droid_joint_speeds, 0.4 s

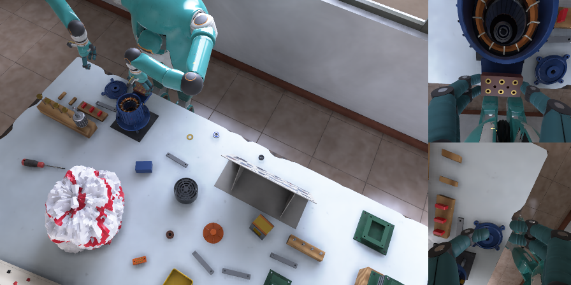R joints 72 87 -64 137 -91 81 44, 319 -266 148, -1 0 -100, -91 -41 1, 30, tips 0 -24 130, 12 23 131, -12 23 131. L joints 98 48 -77 125 -88 83 10, 329 57 170, -1 -1 -100, 4 -100 1, 62, tips 0 43 146, 12 -36 146, -12 -37 147. Torso joints 468. Base. Camera 1034 816 1529, -41 -20 -89, -50 86 4

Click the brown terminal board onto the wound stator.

[0.00, 0.00, 0.00, 0.00, 0.00, 0.00, 0.00, 0.76, 0.000, 0.000, 0.000, 0.000, 0.000, 0.000, 0.000, 0.000, 0.000, -0.03, -0.02, -0.03, -0.01, -0.05, -0.02, 0.00, 0.62, 0.000, 0.000, 0.000, 0.000, 0.000, 0.000, 0.000, 0.000, 0.000, 0.000, 0.000, 0.000, 0.000]
